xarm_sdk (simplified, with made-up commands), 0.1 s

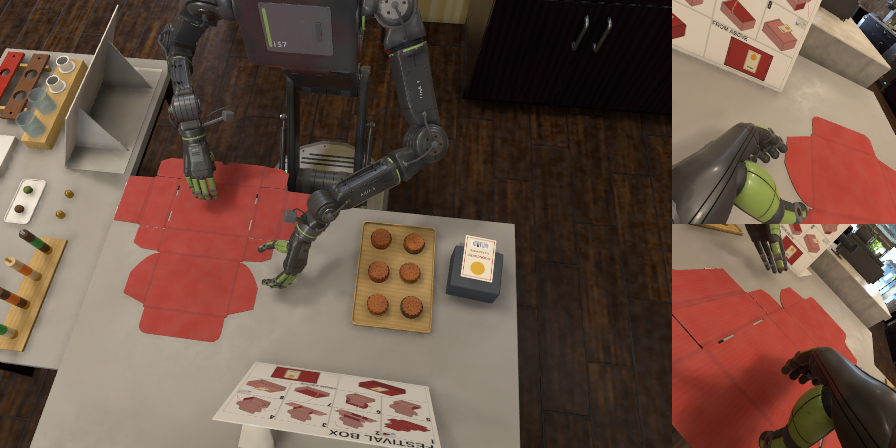R 319 -244 821, 0 0 -100, 96 26 0, 77, tips 15 1 124, 21 93 125, 4 93 125, -12 94 122, -28 95 107. L 561 -38 851, 9 -84 -54, -90 -30 32, 67, tips 15 -6 125, 21 -88 125, 4 -88 125, -12 -89 122, -28 -91 109. Base. Camera 973 244 2011, -43 -9 -90, -14 99 -4
right.set_servo_cartesian([319.2, -243.8, 820.9, -180.0, -0.1, 105.2])
right.set_gripper_position(680)
right.move_thumb(15.2, 1.0, 124.1)
right.move_index(21.0, 92.7, 125.2)
right.move_middle(4.0, 93.0, 125.2)
right.move_ring(-12.2, 93.8, 121.6)
right.move_little(-27.6, 94.9, 107.0)
left.set_servo_cartesian([560.7, -38.3, 850.7, 149.7, -51.3, -47.0])
left.set_gripper_position(595)
left.move_thumb(15.0, -5.8, 124.8)
left.move_index(21.3, -87.9, 125.3)
left.move_middle(3.9, -88.1, 125.5)
left.move_ring(-12.3, -88.5, 121.5)
left.move_little(-27.9, -91.0, 108.6)
base.move(0.0, 0.0, 0.0)

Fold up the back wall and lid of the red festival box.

right.set_servo_cartesian([315.7, -235.1, 820.8, -180.5, -0.4, 105.6])
right.set_gripper_position(678)
right.move_thumb(15.2, 0.9, 124.0)
right.move_index(20.9, 92.0, 125.3)
right.move_middle(4.0, 92.8, 125.3)
right.move_ring(-12.3, 94.5, 121.6)
right.move_little(-27.5, 95.2, 107.5)
left.set_servo_cartesian([566.3, -40.3, 849.9, 146.9, -52.6, -43.0])
left.move_thumb(15.2, -6.0, 125.1)
left.move_middle(3.9, -88.2, 125.5)
left.move_ring(-12.3, -89.2, 121.5)
left.move_little(-27.8, -91.8, 108.6)
